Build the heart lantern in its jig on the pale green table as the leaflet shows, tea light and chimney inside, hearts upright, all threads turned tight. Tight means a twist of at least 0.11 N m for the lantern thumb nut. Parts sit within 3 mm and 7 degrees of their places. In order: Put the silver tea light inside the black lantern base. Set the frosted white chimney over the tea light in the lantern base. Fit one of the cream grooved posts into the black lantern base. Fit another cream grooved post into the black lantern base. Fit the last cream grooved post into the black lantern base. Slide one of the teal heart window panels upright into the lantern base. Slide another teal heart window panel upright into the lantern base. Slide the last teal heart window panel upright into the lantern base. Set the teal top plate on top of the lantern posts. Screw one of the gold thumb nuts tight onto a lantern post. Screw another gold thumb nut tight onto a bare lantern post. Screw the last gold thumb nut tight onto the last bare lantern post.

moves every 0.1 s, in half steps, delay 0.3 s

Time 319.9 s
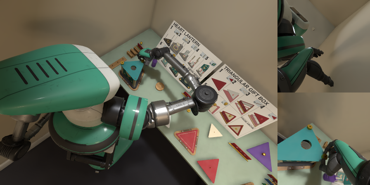C566 R527703392499600501429498571008t516530606i518562608m506544564r491541557l479540552e585639304 L397677355449447567439578515096t515512623i521394624m504394625r487393622l472396602e377688255

R502500501500516500500i503483491r500502499l500501499
R500500500500512500500
R500500500
R497500497499502502500
R498500496
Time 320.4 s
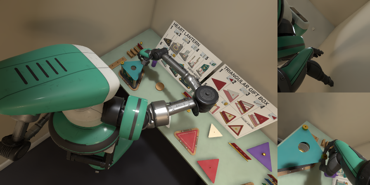C566 R527703393499600502440498580008t517531606i521562608m506545563r490542556l478542551e585638303 L397677355449447567439578515096t515512623i521394624m504394625r487393622l472396602e377688255

hold
Rt503516491i497483490
Rt502508496i497489494
Rt501500500i501500500
Rt502499500
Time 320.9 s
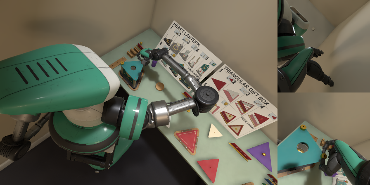C566 R527703393498600501442498582007t518531606i524562608m506545563r490543556l478542551e586638303 L397677355449447567439578515096t515512623i521394624m504394625r487393622l472396602e377688255

Rt501497500i503501500
Rt500497500i501502500
Rt500496500i500503500m500500501
Rt499495500i497506499m500499505r500499502l500499501
Rt500497500i495505499m500499506r500498506l501498505
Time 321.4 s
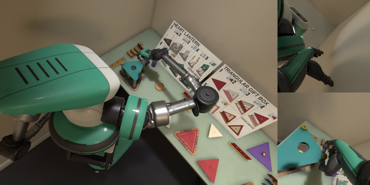C566 R527703393498600501442498581010t518529607i525563609m506545563r490543556l478542551e586638303 L397677355449447567439578515096t515512623i521394624m504394625r487393622l472396602e377688255

Rm500500506r500498504l500498504
Ri496501500m500500506r500499507l501498506
Rm500500505r500499505
Ri498500500m500500504l501500504
Rr500500502l500500502
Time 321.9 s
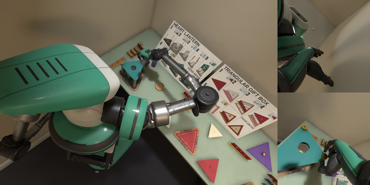C566 R527703392498600501442498581017t517525607i520569608m506544569r490541560l478540555e586638303 L397677355449447567439578515096t515512623i521394624m504394625r487393622l472396602e377688255

hold
Ri499500500r500500501
Rt500505500i500495500
hold
Ri501495500
Ri501495500
Rt500501500i501495500
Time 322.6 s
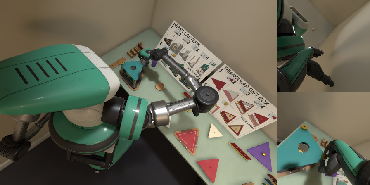C566 R527703392498600501442498581014t517527607i517567608m506544574r490540566l478539559e586638303 L397677355449447567439578515096t515512623i521394624m504394625r487393622l472396602e377688255

Rt500502500i500500499
Rt500500499i500497498
Rt500503497i500494496m500500498r500500497l501501498
Rt501507496i502490496m500500497
Ri502491496m500500497r500500497l501501497
Rt501508497i502490496m500500497r500500497
Rt500509497m500500497r500500497l500500498
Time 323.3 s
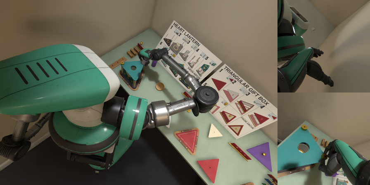C566 R527703393498600501442498581008t517530606i518563608m506544573r490540565l479539558e586638303 L397677355449447567439578515096t515512623i521394624m504394625r487393622l472396602e377688255

Rm500500497r500500497l500500498
Ri501490495m500500497r500500497l500500498
hold
Rm500500497r500501497l500501498
hold
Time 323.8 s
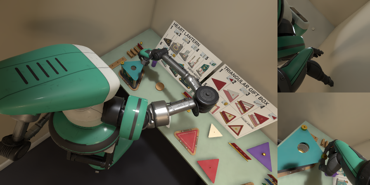C566 R527703393498600501442498581008t518530607i518562608m506544568r490540560l479540554e586638303 L397677355449447567439578515096t515512623i521394624m504394625r487393622l472396602e377688255

Rm500500497l500501498
hold
Rm500501498r499501499
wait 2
Rt501506498i501496498m500499502r500499501l500500501
Rt500498500i500504500m500499503r501499502l500499502
Rt499497500i501505500m500499503r501499503
Rt495498500i505503500m500500503r500500503l501499502
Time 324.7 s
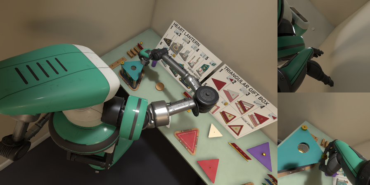C566 R527703393498600501442498581008t517530607i518562608m506545563r490542557l478541552e586638303 L397677355449447567439578515096t515512623i521394624m504394625r487393622l472396602e377688255

Rt490500500i509499500l501500502
Rt488503500i511496500m500500502r500500502
Rt491504500i507495500m500500502
R500500500t498507499i501493499r500500502l500500501
Rt505510498i495490497
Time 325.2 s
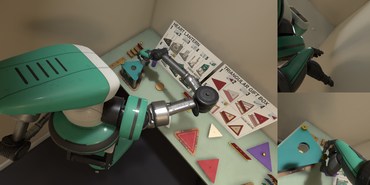C566 R527703392498600501442498581011t510528607i525565608m506544567r490541560l479540555e586638303 L397677355449447567439578515096t515512623i521394624m504394625r487393622l472396602e377688255

Rt509512496i494488495m500500501l500500501
Rt509509497i495492496
Rt509508497
Rt509508496i494492495
Rt510508496
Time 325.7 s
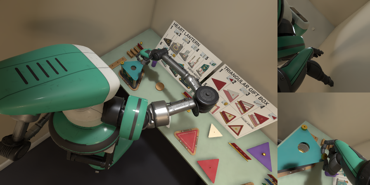C566 R527703393498600501442498581001t506535607i528558608m506544569r490541562l479540556e586638303 L397677355449447567439578515096t515512623i521394624m504394625r487393622l472396602e377688255

Rt511509495i495492494
Rm500500501r500499501
Rt508509495i496491495l500500501
Ri497491495
hold
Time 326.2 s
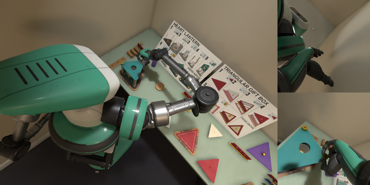C566 R527703392498600501441498581004t513533607i524560609m506544570r490541563l479540556e586638303 L397677355449447567439578515096t515512623i521394624m504394625r487393622l472396602e377688255

Rt499495501i497505501
Rt498493501i498508501
Rt498492501i499509501
Rt496496500i503505500
Rt491499500i507500500
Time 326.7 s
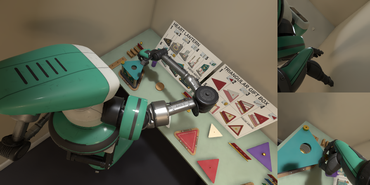C566 R527703392498600501441498581003t519534606i519560608m506544570r490540563l478540557e586638303 L397677355449447567439578515096t515512623i521394624m504394625r487393622l472396602e377688255

Rt488502500i510497500
Rt489503500i509495500
Rt495505500i504494499
Rt503509499i498491498
Rt508512497i494488496
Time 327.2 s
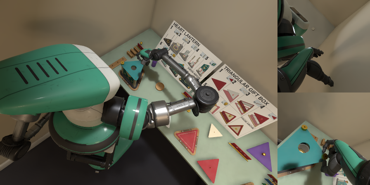C566 R527703393498600501442498581010t508529606i527565608m506544570r490540563l478540557e586638303 L397677355449447567439578515096t515512623i521394624m504394625r487393622l472396602e377688255

Rt510510497i494490496
hold
hold
Ri495493495
Rt506509496
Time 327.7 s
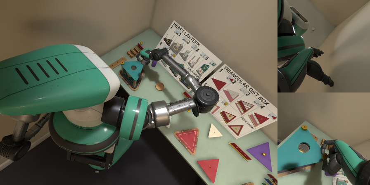C566 R527703392498600501442498581002t509534607i528558608m506544570r490540563l478540557e586638303 L397677355449446567439578515096t515512623i521394624m504394625r487393622l472396602e377688255

Rt506509495
Rt506508495
Rt506508495i496492495
hold
Rt499498500i498502500
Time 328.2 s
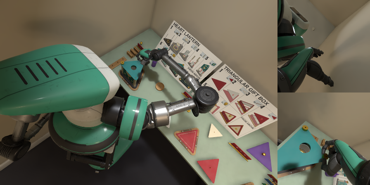C566 R527703392498600501441498581003t512533607i525559608m506544570r490540563l478540557e586638303 L397677355449447567439578515096t515512623i521394624m504394625r487393622l472396602e377688255

Rt497497500i501505500
Rt495495500i502508500
Rt496497500i503506501
Rt495499500i504501500
Rt494501500i506498500
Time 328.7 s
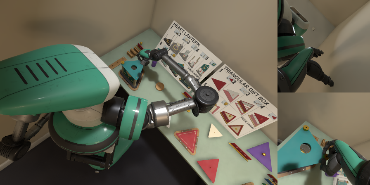C566 R527703392498600501442498581007t513531607i523562608m506544570r490540563l478540557e586638303 L397677355449447567439578515096t515512623i521394624m504394625r487393622l472396602e377688255

Rt493502500i506496500
Rt496503500i503496500
Rt501507499i498493498
Rt507511497i494490496
Rt509512496i493489495
